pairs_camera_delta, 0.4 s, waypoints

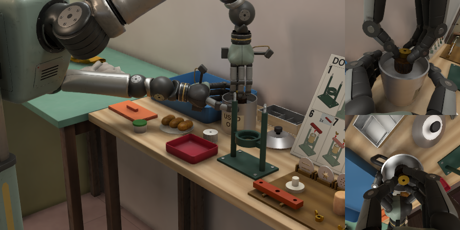R 204 -75 1750, 1 95 32, -1 32 -95, 20, tips 0 -17 144, 23 10 144, 0 20 148, -23 9 145. L 194 -43 1765, 98 17 -13, -18 39 -90, 102, tips 0 63 145, 23 -52 147, 0 -57 146, -23 -56 146. Base. Camera 1584, -2 -92 -38

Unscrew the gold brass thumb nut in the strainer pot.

R: position x=-2 y=+1 z=-2 rotation rx=-0.5 ry=-47.9 rz=-20.5 grip=-15 thumb thumb_x=+0 thumb_y=+10 thumb_z=-4 index index_x=+0 index_y=+0 index_z=+0 middle middle_x=+0 middle_y=-15 middle_z=-4 ring ring_x=+0 ring_y=+0 ring_z=+0 | L: position x=-1 y=+0 z=+0 rotation rx=-0.1 ry=+0.0 rz=+0.1 grip=-15 thumb thumb_x=+0 thumb_y=-6 thumb_z=+1 index index_x=+0 index_y=+0 index_z=+0 middle middle_x=+0 middle_y=+3 middle_z=+0 ring ring_x=+0 ring_y=+2 ring_z=+0 | base forward=+0 left=+0 turn_left=+0.0
